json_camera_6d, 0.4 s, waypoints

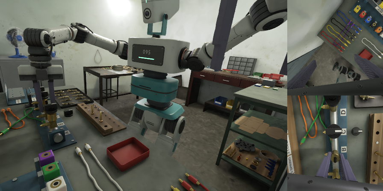R -382 49 584, -8 94 32, 86 -10 51, 27. L 205 -55 275, -8 95 32, -100 -7 -2, 128. Base. Camera 1195, 8 -94 -32
{"right": {"position": [-0.382, 0.049, 0.584], "rotation": [-0.509, -0.316, 0.801, 0.857, -0.099, 0.506], "gripper": 0.027}, "left": {"position": [0.205, -0.055, 0.275], "rotation": [0.000, 0.316, -0.949, -0.997, -0.072, -0.024], "gripper": 0.128}, "base": [0.000, 0.000, 0.000]}

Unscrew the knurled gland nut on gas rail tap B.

{"right": {"position": [-0.382, 0.048, 0.583], "rotation": [-0.983, -0.128, 0.133, 0.167, -0.304, 0.938], "gripper": 0.000}, "left": {"position": [0.205, -0.055, 0.276], "rotation": [-0.003, 0.315, -0.949, -0.997, -0.069, -0.020], "gripper": 0.128}, "base": [0.000, 0.000, 0.000]}
